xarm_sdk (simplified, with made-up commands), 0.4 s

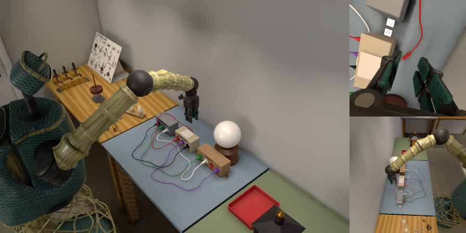R 854 45 142, 0 0 -100, 95 30 0, 34. Camera 212 -1362 1335, 28 74 -61, 92 -39 -6
arm.set_servo_cartesian([853.8, 44.9, 142.2, 180.0, -0.2, 107.6])
arm.set_gripper_position(261)

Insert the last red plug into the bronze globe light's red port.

arm.set_servo_cartesian([864.6, 47.5, 103.3, 179.9, 0.2, 89.9])
